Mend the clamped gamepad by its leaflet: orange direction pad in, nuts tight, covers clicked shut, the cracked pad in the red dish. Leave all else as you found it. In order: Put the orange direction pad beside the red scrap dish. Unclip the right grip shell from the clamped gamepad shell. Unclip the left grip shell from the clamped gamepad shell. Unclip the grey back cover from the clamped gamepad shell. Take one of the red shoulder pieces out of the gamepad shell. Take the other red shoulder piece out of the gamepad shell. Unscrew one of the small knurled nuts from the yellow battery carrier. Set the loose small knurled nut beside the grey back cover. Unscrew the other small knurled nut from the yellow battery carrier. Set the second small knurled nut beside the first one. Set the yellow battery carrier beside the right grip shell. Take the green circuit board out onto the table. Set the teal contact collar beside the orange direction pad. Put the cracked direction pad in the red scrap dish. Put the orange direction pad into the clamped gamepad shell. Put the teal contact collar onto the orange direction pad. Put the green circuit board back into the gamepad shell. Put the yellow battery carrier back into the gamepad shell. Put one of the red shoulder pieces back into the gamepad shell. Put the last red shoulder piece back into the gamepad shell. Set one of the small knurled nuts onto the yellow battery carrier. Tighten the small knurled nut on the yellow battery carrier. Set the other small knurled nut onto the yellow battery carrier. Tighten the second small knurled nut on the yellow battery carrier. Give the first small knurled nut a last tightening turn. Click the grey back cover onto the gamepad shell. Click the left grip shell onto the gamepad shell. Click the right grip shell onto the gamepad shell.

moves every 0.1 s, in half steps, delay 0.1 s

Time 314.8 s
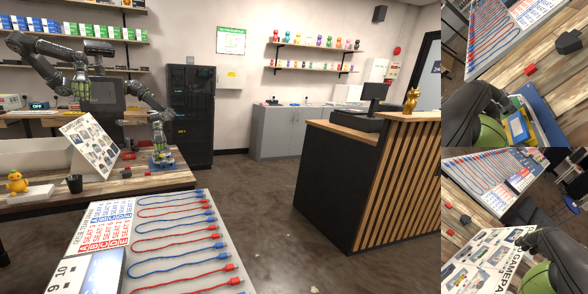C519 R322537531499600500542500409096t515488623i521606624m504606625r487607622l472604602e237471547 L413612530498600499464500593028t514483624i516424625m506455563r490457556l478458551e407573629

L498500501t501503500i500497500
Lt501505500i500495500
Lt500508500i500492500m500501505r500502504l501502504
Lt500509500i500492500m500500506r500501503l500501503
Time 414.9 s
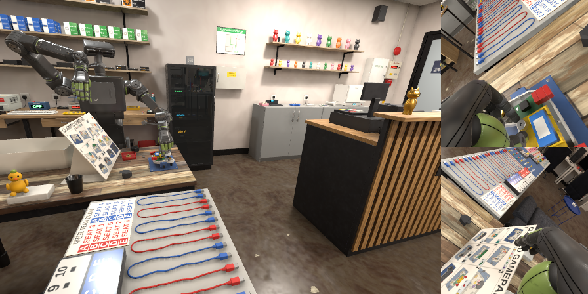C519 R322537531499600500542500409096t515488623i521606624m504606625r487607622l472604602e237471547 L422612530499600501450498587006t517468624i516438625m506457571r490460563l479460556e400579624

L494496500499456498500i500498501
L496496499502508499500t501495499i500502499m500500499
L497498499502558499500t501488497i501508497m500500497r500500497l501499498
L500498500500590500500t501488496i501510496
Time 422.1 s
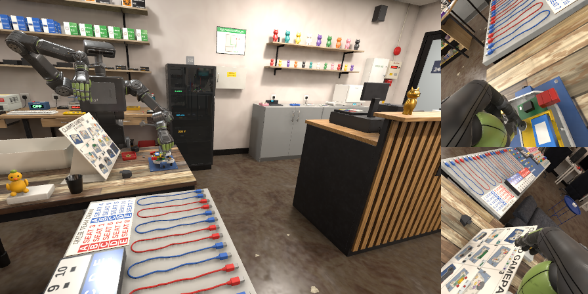C519 R323537531499600500542501409096t515488623i521606624m504606625r487607622l472604602e237471547 L423612530500600502449498586000t512446617i517446623m507456569r490459561l479460555e402577624

L484496501501550502500t507487493i504525487m500500497l500500498
L484496501499548503500t508489494i505523488m500500498r500500498
L484498501499530503500t507496498i503518492m500501500r499500500l500500501
L484498501501508502500t506510504i501505498m500501503r500500503
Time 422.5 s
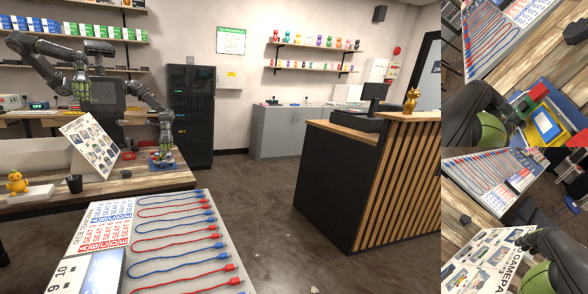C519 R322537531499600500542501409096t515488623i521606624m504606625r487607622l472604602e236471547 L423612530500600501478499598000t509446617i517445624m507455567r490459559l479460553e405574626

L488498502501478502500t505522507i498493501m500500504r500500504l500501506
L489498506499452503500t504522507i498492501m500499504
L489498504499438503500i498492501m500501504r500500502
L489498498500436500500t503501501i500501500m500501503r500500504
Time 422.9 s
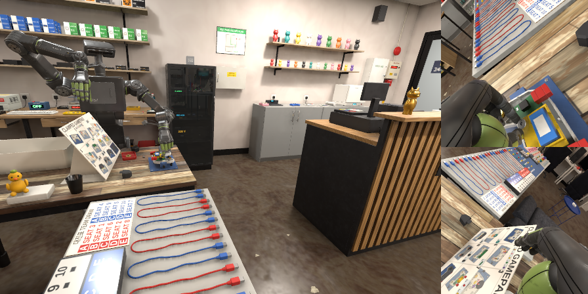C519 R322537531499600500542500409096t515488623i521606624m504606625r487607622l472604602e236471547 L422612530500600501457499590004t514465623i516438625m507455571r490460563l478461559e404575626

L492498494500458500500t503479493i503519493m500501500r500500501l501500499
L497498497500488500500t504464484i506533484m500500497r500499498l501500497
L498498501500516500500t505464482i507534482r500500497
L498496501500534500500t504472487i505526488m500500497r500500497l501500497
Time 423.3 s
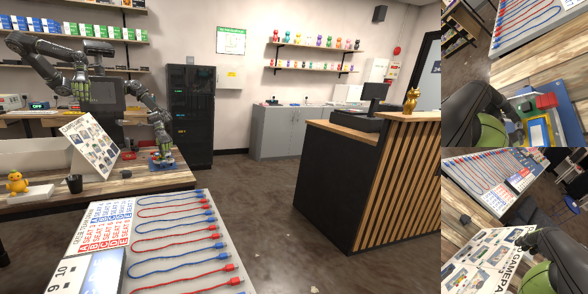C519 R322537531499600500542501409096t515488623i521606624m504606625r487607622l472604602e237471547 L421612530499600501438498578000t514463623i516441624m507456571r490459563l479461557e401578623

L497496499500544500500t503480493i503519493m500500497r500500497l501499498
L495498497500546500500t502481492m500500497l500500498
L493498498501548502500t502476490i505523490m500500497r500500497l500500498
L495498497501546502500t501479491i504520491l500500498
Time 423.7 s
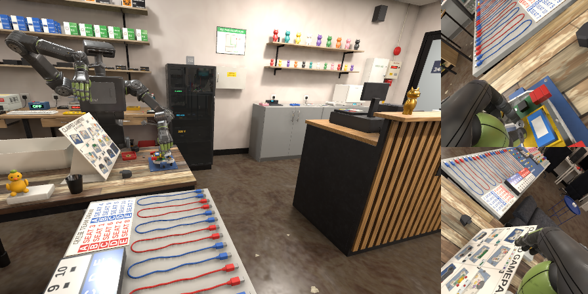C519 R322537531499600500542500409096t515488623i521606624m504606625r487607622l472604602e237471547 L422612530500600501465499594000t517463624i516440625m507456568r491459560l479460555e404575626

L497498499500528500500t500492497i501508497m500500501r500499500l501500500
L496498499t500501500i500499500r500500502l500500501
Lt499503500i500497500
Li500497500r500500501l500500501
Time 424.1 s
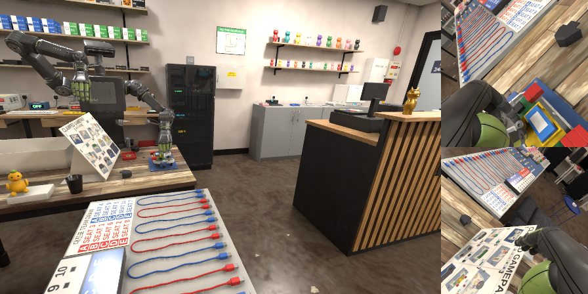C519 R322537531499600500542500409096t515488623i521606624m504606625r487607622l472604602e237471547 L422612530500600502481498598003t517465624i516439625m507456568r491459560l479460554e405573626

hold
Li500499500
Li500501500
hold
